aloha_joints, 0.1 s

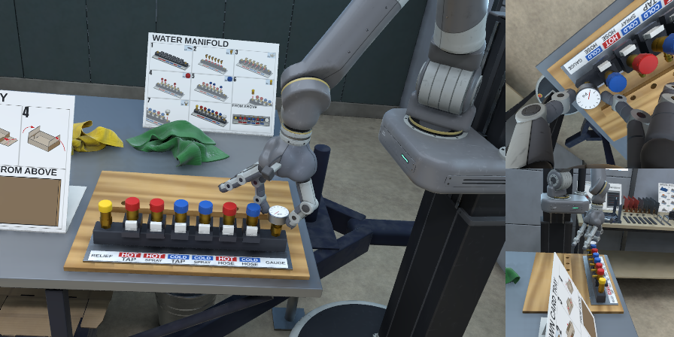R joints -49 24 -30 128 8 35 41, 453 145 114, 5 -4 -100, 73 -68 6, 43, tips 0 -36 176, 30 124 158, 0 30 179, -30 124 158. Torso joints 836. Camera 699 988 707, -18 -85 -49, -98 15 10
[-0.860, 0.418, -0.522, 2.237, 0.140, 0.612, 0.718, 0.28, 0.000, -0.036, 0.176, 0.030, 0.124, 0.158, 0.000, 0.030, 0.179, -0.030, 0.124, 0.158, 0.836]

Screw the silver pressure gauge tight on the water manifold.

[-0.848, 0.412, -0.512, 2.241, 0.138, 0.609, 0.691, 0.18, 0.000, -0.036, 0.176, 0.030, 0.125, 0.157, 0.000, 0.024, 0.179, -0.030, 0.125, 0.157, 0.836]
